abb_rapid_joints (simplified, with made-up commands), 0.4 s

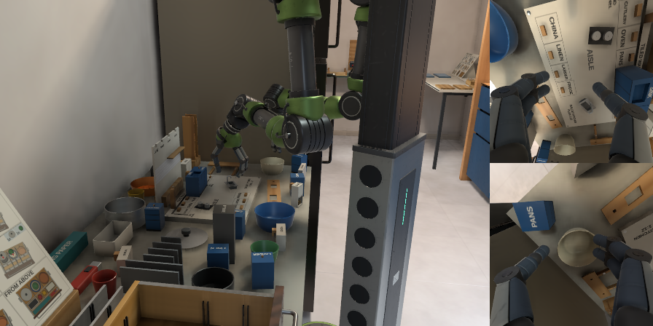R joints -1 -4 99 -39 -94 -93, 438 -281 120, 0 2 -100, -1 100 2, 66, tips 0 -43 146, 12 40 146, -12 41 146. L joints -26 -19 116 -26 -66 -137, 382 125 141, 0 0 -100, 97 23 0, 65, tips 0 42 146, 12 -41 147, -12 -41 147. Torso joints 838. Base. Camera -543 1169 640, 60 -73 -32, -77 -63 0
T_ROB_R: MoveAbsJ [-1.1,-4.0,99.0,-39.2,-93.8,-92.8], v10, fine, tool0;
T_ROB_R: g_MoveTo 66.0;
T_ROB_R: Set_thumb [0.0,-42.6,145.8];
T_ROB_R: Set_index [11.5,40.4,146.4];
T_ROB_R: Set_middle [-11.5,40.6,146.5];
T_ROB_L: MoveAbsJ [-25.6,-19.2,115.8,-26.2,-65.6,-136.6], v10, fine, tool0;
T_ROB_L: g_MoveTo 65.3;
T_ROB_L: Set_thumb [0.0,41.8,145.9];
T_ROB_L: Set_index [11.5,-40.7,146.5];
T_ROB_L: Set_middle [-11.5,-40.7,146.6];
Set_torso [837.6];
Set_base [0.0,0.0,0.0];

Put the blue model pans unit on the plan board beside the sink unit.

T_ROB_R: MoveAbsJ [9.1,-10.0,102.6,-39.1,-85.3,-99.6], v200, fine, tool0;
T_ROB_R: g_MoveTo 66.3;
T_ROB_R: Set_thumb [0.0,-42.6,145.9];
T_ROB_R: Set_index [11.5,40.8,146.4];
T_ROB_R: Set_middle [-11.5,40.7,146.4];
T_ROB_L: MoveAbsJ [-41.6,-36.1,127.1,-29.4,-62.7,-130.0], v300, fine, tool0;
T_ROB_L: g_MoveTo 65.7;
T_ROB_L: Set_thumb [0.0,42.1,145.9];
Set_base [0.0,0.1,0.0];
